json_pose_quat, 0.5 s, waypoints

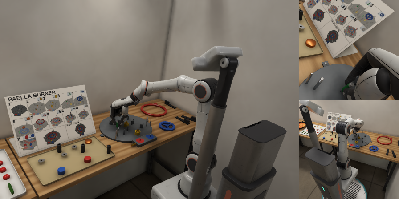R 596 167 57, 2 5 -100, 75 65 5, 0, tips 17 54 175, 23 83 177, 10 64 89, -14 61 79, -31 59 72. Base. Camera -480 796 760, 72 -57 -39, -58 -81 12
{"arm": {"position": [0.596, 0.167, 0.057], "rotation": [0.002, -0.415, -0.910, -0.026], "gripper": 0.000, "thumb": [0.017, 0.054, 0.175], "index": [0.023, 0.083, 0.177], "middle": [0.010, 0.064, 0.089], "ring": [-0.014, 0.061, 0.079], "little": [-0.031, 0.059, 0.072]}, "base": [0.000, 0.000, 0.000]}

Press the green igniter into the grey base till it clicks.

{"arm": {"position": [0.596, 0.168, 0.066], "rotation": [0.004, -0.414, -0.910, -0.025], "thumb": [0.020, 0.069, 0.171], "index": [0.025, 0.068, 0.172], "middle": [0.009, 0.064, 0.089], "ring": [-0.014, 0.062, 0.079], "little": [-0.030, 0.059, 0.073]}}
